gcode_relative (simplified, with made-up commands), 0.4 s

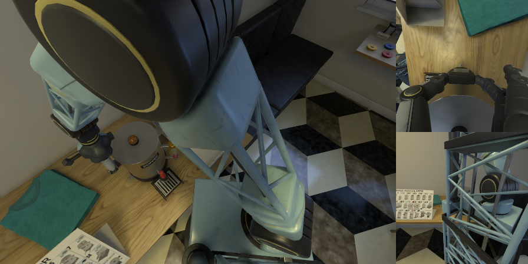R 224 595 254, -10 9 -99, 65 76 1, 54, tips 0 -40 176, 30 100 175, 0 36 177, -30 103 173. Base. Camera 7 210 924, 50 4 -86, 8 -100 0

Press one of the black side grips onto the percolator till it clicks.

G91 G1 X-0.9 Y0.8 Z-12.3 A0.2 B-0.2 C0.0 S38.8
